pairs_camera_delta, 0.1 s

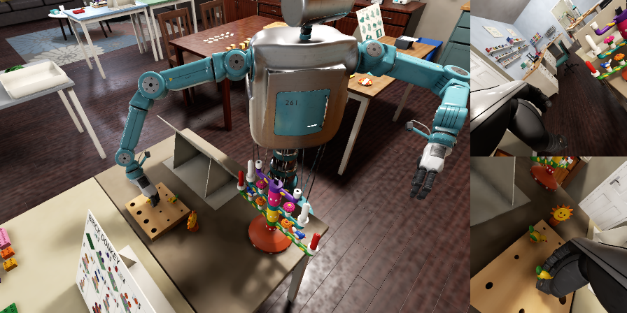R -344 180 1070, -9 65 75, 69 58 -42, 15, tips 15 32 125, 21 62 126, 4 62 125. L 532 93 761, -11 87 48, 50 -37 78, 59, tips 15 -10 124, 22 -84 125, 4 -84 125. Base. Camera 1628, -3 -74 -67

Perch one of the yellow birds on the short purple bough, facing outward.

R: position x=+0 y=-4 z=-4 rotation rx=+0.0 ry=+0.0 rz=+0.0 grip=-15 thumb thumb_x=+0 thumb_y=+4 thumb_z=-1 index index_x=+0 index_y=-2 index_z=-1 middle middle_x=+0 middle_y=-1 middle_z=+0 | L: position x=+0 y=+0 z=+0 grip=+1 thumb thumb_x=+0 thumb_y=-1 thumb_z=+0 index index_x=+0 index_y=+1 index_z=+0 middle middle_x=+0 middle_y=+0 middle_z=+0 | base forward=+0 left=+0 turn_left=+0.0
